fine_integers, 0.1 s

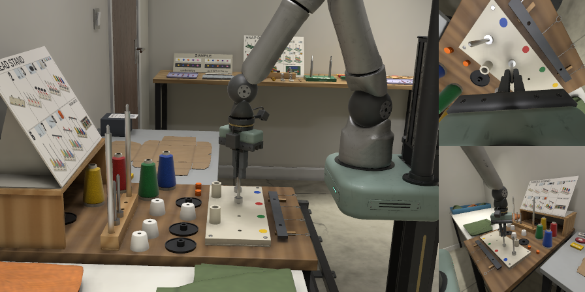R 395 114 903, 0 0 -100, -78 62 0, 7. Camera 442 1478 1353, 1 -96 -27, -100 -1 2
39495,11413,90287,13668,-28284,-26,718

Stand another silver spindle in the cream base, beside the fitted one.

39594,11422,90287,6287,-30782,-27,0
